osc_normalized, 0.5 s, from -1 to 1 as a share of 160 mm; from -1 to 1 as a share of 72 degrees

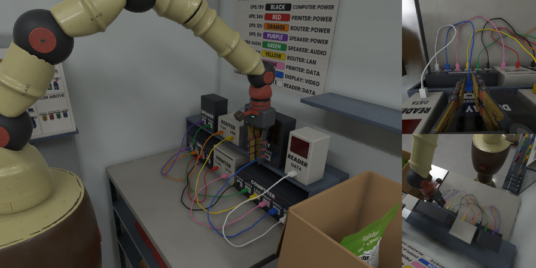R 721 -116 201, 7 1 -100, -1 100 1, 19. Base. Camera 85 -756 660, 50 77 -40, 84 -54 0

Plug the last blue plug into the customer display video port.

[0.062, 0.004, 0.008, -0.009, -0.002, -0.007, 0.86, 0.000, 0.000, 0.000]
